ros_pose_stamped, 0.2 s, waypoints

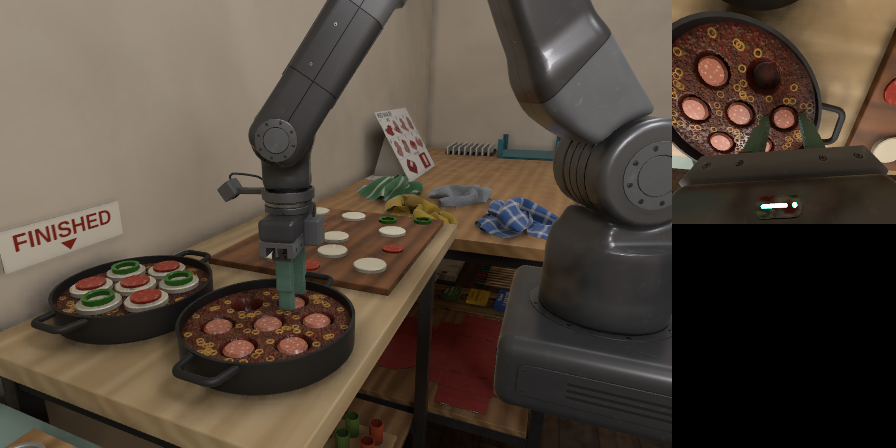R 447 113 43, 0 0 -100, 22 -98 0, 42. Base. Camera 140 616 320, 41 -87 -29, -91 -42 -1
pose: {position: {x: 0.4466, y: 0.1126, z: 0.0434}, orientation: {x: -0.994, y: -0.108, z: 0.001, w: 0.000}}
gripper: {position: 0.0417}
base: {forward: 0.0000, left: 0.0000, turn_left: 0.000}

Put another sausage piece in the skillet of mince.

pose: {position: {x: 0.4464, y: 0.1125, z: 0.0472}, orientation: {x: -0.994, y: -0.108, z: 0.001, w: 0.001}}
gripper: {position: 0.0487}
base: {forward: -0.0001, left: 0.0001, turn_left: 0.000}
